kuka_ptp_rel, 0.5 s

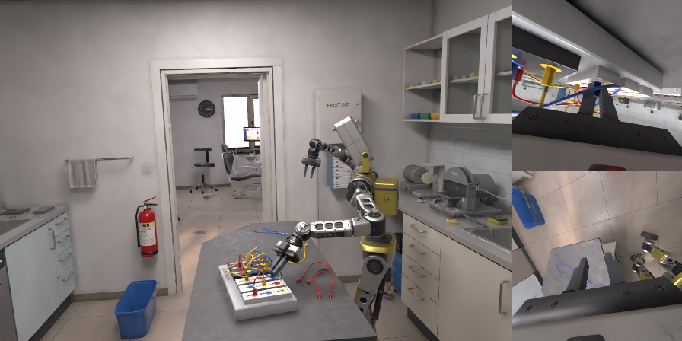R joints 120 53 -86 108 -76 102 -58, 418 -223 288, 24 0 -97, -88 -42 -22, 32. L joints 115 118 -118 97 30 -53 -115, 280 753 84, 35 74 -57, -90 43 0, 11. Torso joints 473. Base. Camera -215 1985 679, 41 -90 -15, -91 -41 -4

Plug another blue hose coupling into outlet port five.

R: PTP_REL {A1 -0.05, A2 0.63, A3 0.04, A4 0.49, A5 -0.01, A6 -0.11, A7 -0.10}
L: PTP_REL {A1 -0.38, A2 0.81, A3 1.88, A4 2.03, A5 -1.63, A6 -1.39, A7 0.58}
L: GRIP(0.0)
SET_torso({t1 1.1})
